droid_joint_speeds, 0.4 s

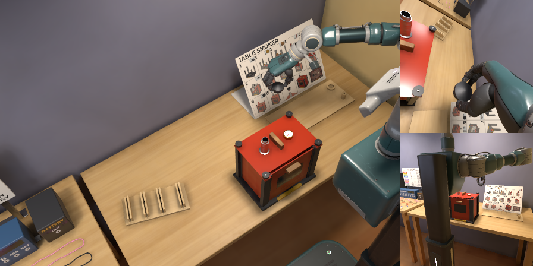R joints 103 46 -104 98 110 -48 -20, 556 -64 323, 1 1 -100, 41 91 1, 39, tips 15 20 124, 24 74 125, 6 74 125, -10 43 56, -22 41 51. Torso joints 797. Base. Camera -213 666 1477, 53 -26 -81, -54 -84 -9

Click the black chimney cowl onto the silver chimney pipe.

[0.27, -0.21, -0.06, 0.46, -0.28, 0.10, 0.81, 0.75, -0.001, -0.007, 0.002, 0.001, 0.002, 0.003, 0.000, 0.003, 0.002, 0.000, 0.000, 0.000, 0.000, 0.000, 0.000, -0.001, 0.000, 0.000, 0.000]
